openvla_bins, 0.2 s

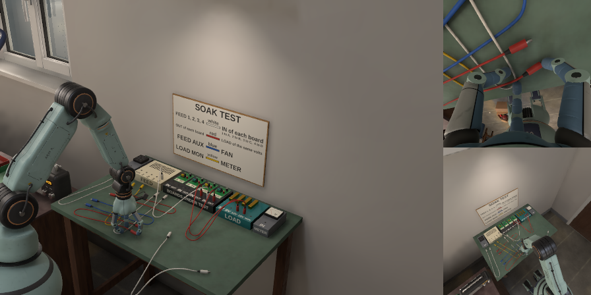R -372 315 1825, -3 89 45, 13 45 -88, 47, tips 0 -21 147, 47 27 147, -16 9 146. Base. Camera 1131, 3 -89 -45

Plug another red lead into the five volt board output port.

128 128 128 128 128 128 80 128 130 128 128 128 128 128 128 128 128 128 128
